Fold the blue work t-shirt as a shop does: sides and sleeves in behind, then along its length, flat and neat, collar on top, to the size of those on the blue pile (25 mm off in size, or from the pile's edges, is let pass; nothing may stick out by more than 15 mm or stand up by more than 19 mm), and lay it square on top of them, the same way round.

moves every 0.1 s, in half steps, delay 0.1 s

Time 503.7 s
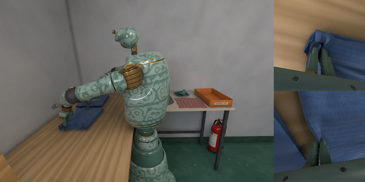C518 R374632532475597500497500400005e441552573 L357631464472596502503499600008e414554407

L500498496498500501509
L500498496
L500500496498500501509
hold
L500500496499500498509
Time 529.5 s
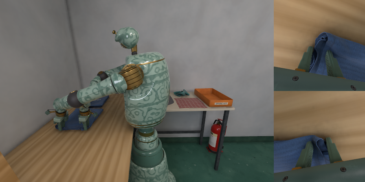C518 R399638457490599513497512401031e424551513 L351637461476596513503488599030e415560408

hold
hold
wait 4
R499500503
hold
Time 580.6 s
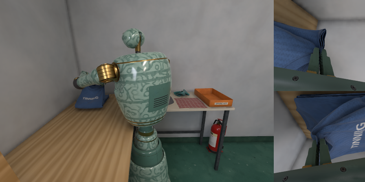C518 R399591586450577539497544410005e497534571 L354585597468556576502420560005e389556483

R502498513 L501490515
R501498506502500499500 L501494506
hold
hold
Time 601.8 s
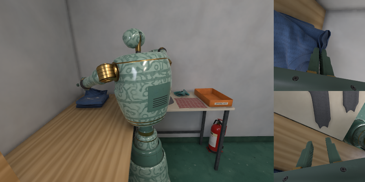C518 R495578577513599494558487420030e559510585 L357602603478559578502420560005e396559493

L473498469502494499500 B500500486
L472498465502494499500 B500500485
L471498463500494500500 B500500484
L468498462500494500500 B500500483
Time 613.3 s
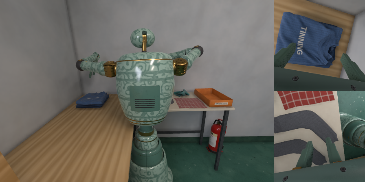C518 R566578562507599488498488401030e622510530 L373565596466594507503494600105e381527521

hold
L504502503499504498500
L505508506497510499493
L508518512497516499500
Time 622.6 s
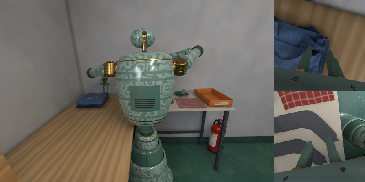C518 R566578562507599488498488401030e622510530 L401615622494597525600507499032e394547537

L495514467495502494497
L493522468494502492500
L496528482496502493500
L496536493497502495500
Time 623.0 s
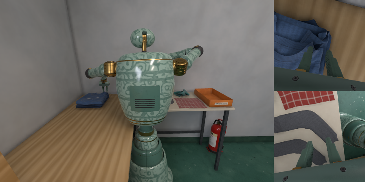C518 R566578562507599488498488401030e622510530 L400618617497598522600503498029e392547534

L498540496498500496500
L499526498
hold
hold
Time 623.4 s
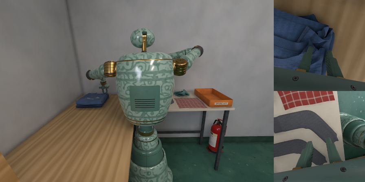C518 R566578562507599488498488401030e622510530 L400625616500598520600500497029e393551534

L499500498500500500494
L500502500
L500502500500500500493
hold
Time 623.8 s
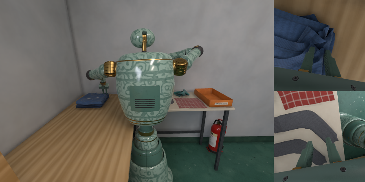C518 R566578562507599488498488401030e622510530 L399625616500598520600500497023e393551534

L504500498502500499495
hold
L502500499500500500500
hold
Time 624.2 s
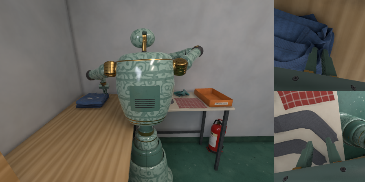C518 R566578562507599488498488401030e622510530 L400625616501598521600500497012e393551534

L502498499500500500494
L502498499500500500494
hold
hold
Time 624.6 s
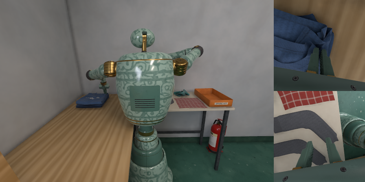C518 R566578562507599488498488401030e622510530 L400625616500598521600500497005e393551534

hold
L502500499500500500490
hold
hold
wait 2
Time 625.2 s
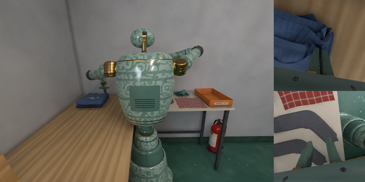C518 R566578562507599488498488401030e622510530 L400625616500598521600500497004e393551534

hold
L502498499
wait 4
L501494502
L502488504
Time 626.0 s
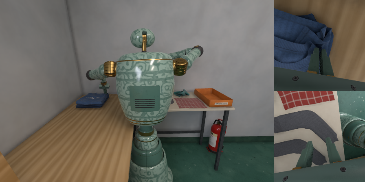C518 R566578562507599488498488401030e622510530 L400625616500598521600500497004e393551534

L504484507
L504482512
L505484515502500499500
L505488520
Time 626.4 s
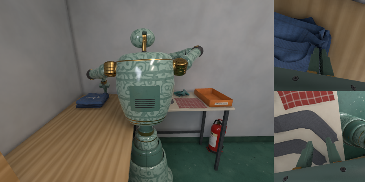C518 R566578562507599488498488401030e622510530 L401622618500598521600500497004e394550536

L504492518503500501500
L505496515503500501500
L502498508
L500498504502500499500
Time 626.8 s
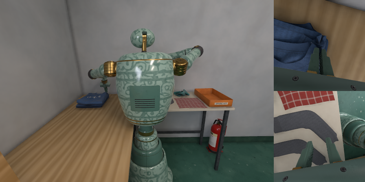C518 R566578562507599488498488401030e622510530 L402621621500598522600500497004e396550538

L500498500
hold
hold
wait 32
L502496508502500499500
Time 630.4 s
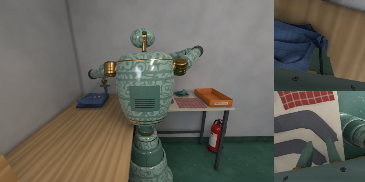C518 R566578562507599488498488401030e622510530 L402621622500597523600500497004e396550538

L503496516
L503498521503500501500
L503502519503500501500
L502510513
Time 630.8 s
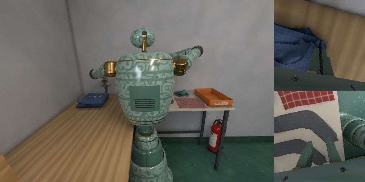C518 R566578562507599488498488401030e622510530 L402621625500597524600500497004e399550540

L500518504
L500518500
L499514498500500500510
L504508498500500500509
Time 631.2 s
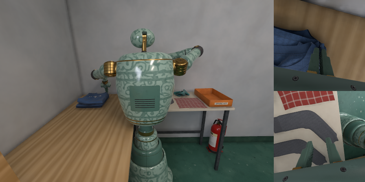C518 R566578562507599488498488401030e622510530 L403624626500597524600500497004e401552542

L511502499
L517498498
L520498499
L520498499
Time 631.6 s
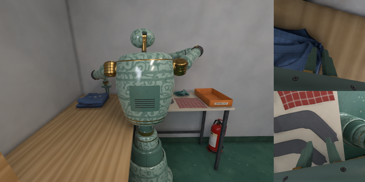C518 R566578562507599488498488401030e622510530 L405625626500597524600500497013e401552542

L515494499500500500505
L508478498
L500464496500500500510
L491458495501500502500
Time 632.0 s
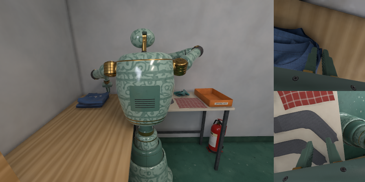C518 R566578562507599488498488401030e622510530 L407622626500597524600500497013e401551542

L481458494503498505522
L462446490506496513500
L446436486506496517510
L435442485507494519500
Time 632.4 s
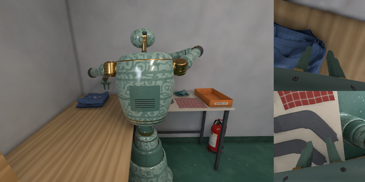C518 R566578562507599488498488401030e622510530 L402612624494596527600507499045e396546539

L427458487508494516511
L418472487507496514500
L414480489507496514504
L428486491505496511500
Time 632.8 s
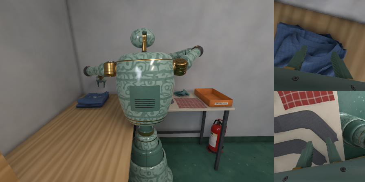C518 R566578562507599488498488401030e622510530 L386604622482593532598518503060e389542533

L450492493504498507500
L473498495
L490500498
hold
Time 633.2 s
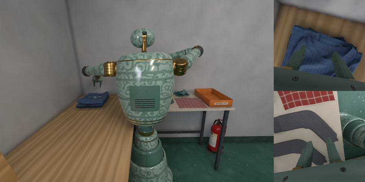C518 R566578562507599488498488401030e622510530 L376602621477591534597522505060e387541530

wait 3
L499498498
R496500502 L495498494501498502500 B500500498
R493500504500498500500 L488498490 B500500495
R489498505500496500500 L484500486500496500500 B500500493
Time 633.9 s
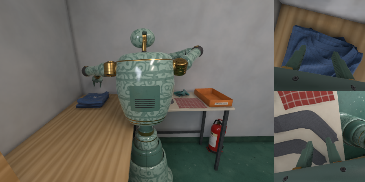C518 R566578562507599488498488401030e622510530 L376602621477591534597523505060e387541530

R487498506500496500500 L480500481 B500500491
R484498508500496500500 L475498477500496500500 B500500488
R480500510500494500500 L471498472500494500500 B500500486
R479500512500492500500 L467498469500492500500 B499500484
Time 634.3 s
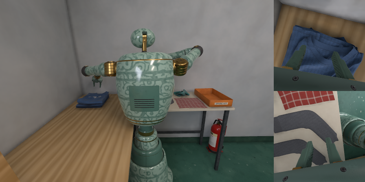C518 R566578562507599488498488401030e621509529 L376602621477591534597523505060e386541530

R478500513500492500500 L461500466500492500500 B499500483
R473498513500494500500 L459500462500492500500 B500500481
R470498515500492500500 L455498460500492500500 B500500479
R469500520501492502500 L455500458500492500500 B500500478
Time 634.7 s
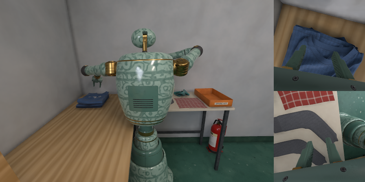C518 R566578562507599488498488401030e620509527 L376602621476591534597523506060e385540530

R469500518503490501500 L451498455500492500500 B499500477
R468498516502490499500 L450498453500490500500 B499500476
R466498517500490500500 L448498454500490500500 B499500475
R465498520500490500500 L447498452500490500500 B500500475
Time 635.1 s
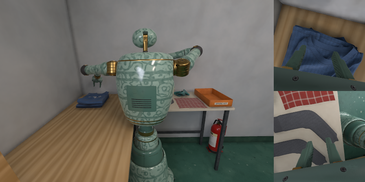C518 R566578562507599488498488401030e618510525 L376602621477591534597523505060e385539530

R466500521500490500500 L447500452500490500500 B500500475
R467500519500490500500 L450500453500490500500 B500500476
R469500518500492500500 L450498453500490500500 B499500476
R469498518503492501500 L451498455500490500500 B499500477
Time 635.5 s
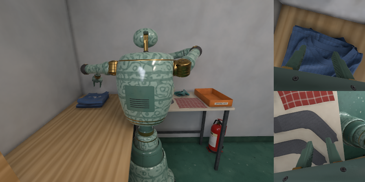C518 R566578562507599487498488401030e616510522 L376603621477591534597523506060e385537530

R470498517503490501500 L452498457500492500500 B500500478
R470498517500490500500 L455498460500492500500 B500500479
R472500516500492500500 L459500462500492500500 B500500480
R475500512500494500500 L463500465500492500500 B500500481
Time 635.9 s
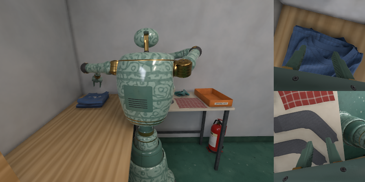C518 R566578562507599488498488401030e614511519 L376602621477591534597523506060e385534531

R478498511500494500500 L463498467500494500500 B500500483
R481500512500494500500 L469498473500494500500 B499500485
R483500511500494500500 L472500476 B499500487
R484500508 L479500479498496501500 B500500490
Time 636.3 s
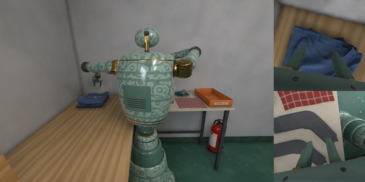C518 R566578562507599488498488401030e612511517 L376602621477591534597523506060e386532531

R489498505 L483498484 B500500492
R493500504501498502500 L488498490500498500500 B500500494
R496498502 L494498492
L497498495500498500500
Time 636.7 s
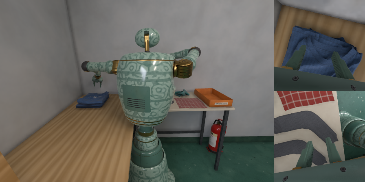C518 R566578562507599488497488401030e611512516 L377603621477591534597523505060e387531532

hold
hold
hold
hold
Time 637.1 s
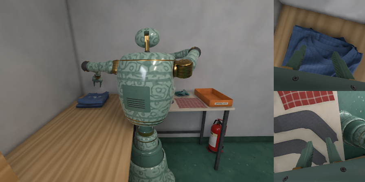C518 R566578562506599488498488401030e611512516 L376602621476591534597523506060e387531532

L481502498498500501495
L462506494496500502486
L443516493496500502500
L436526492495498503491
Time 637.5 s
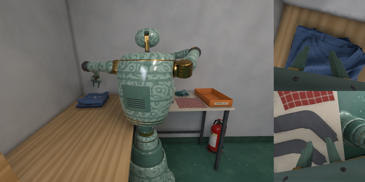C518 R566578562506599488498488401030e611512516 L371604621476592532597524505046e387531532

L437536491496498504500
L449540492496500504495
L462540492495500503500
L477534494
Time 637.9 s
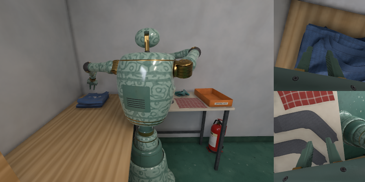C518 R566578562506599488498488401030e611512516 L359611619474592529596526505032e389533536

L489520496
L496506497
hold
hold
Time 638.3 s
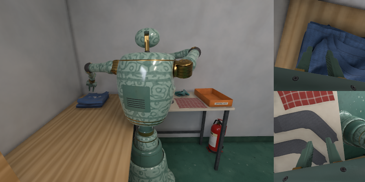C518 R566578562506599488498488401030e611512516 L357615618473592528596526505032e390535538

L496512502499500498500
L491526504
L489532505498500496500
L489532505498502496497
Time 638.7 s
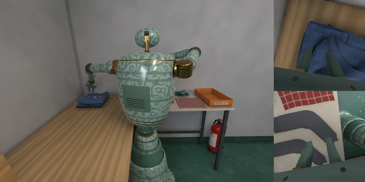C518 R566578562506599488498488401030e611512516 L356619619474593527597525504032e391537540

L491530504
L491528504499500498500
L495518503499500498500
hold
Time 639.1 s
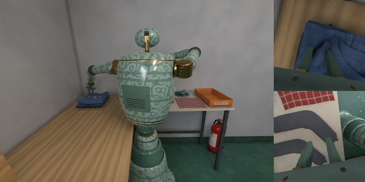C518 R566578562506599488498488401030e611512516 L354625620477594526597523504029e395542545

hold
hold
L497498499500500500496
L497500499500500500492
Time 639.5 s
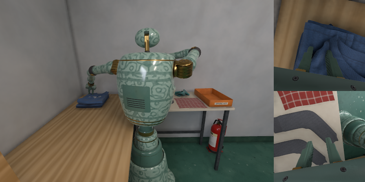C518 R566578562506599488498488401030e611512516 L354626620477594526597523503029e396543546

L497500499
L497500499500500500494
L496500500
L496500500500500500496
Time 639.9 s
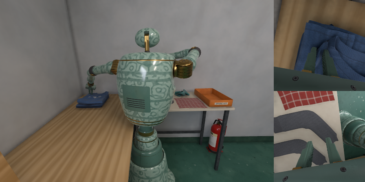C518 R566578562506599488498488401030e611512516 L353626620477594526597523503015e396543547

L497500499
L497500499500500500494
L496500500500500500494
hold
